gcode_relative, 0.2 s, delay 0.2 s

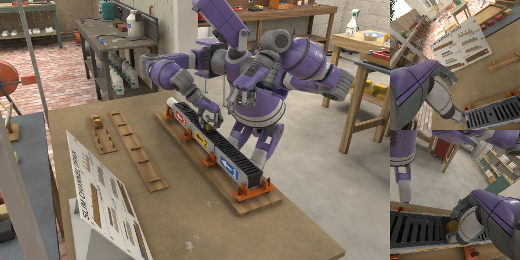R 379 96 137, 0 1 -100, -66 75 1, 31, tips 14 24 124, 24 69 125, 6 70 125, -10 40 66. L 479 322 318, 0 0 -100, -99 17 0, 71, tips 15 -4 125, 24 -90 125, 6 -90 126, -10 -40 66. Base. Camera 1237 850 728, -63 -62 -47, -70 72 0

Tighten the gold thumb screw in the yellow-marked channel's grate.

T1 G91 G1 X-0.1 Y-0.5 Z0.3 A0.2 B0.0 C23.1 S31.1
T2 G91 G1 X0.0 Y0.0 Z0.0 A0.0 B0.0 C0.0 S71.7
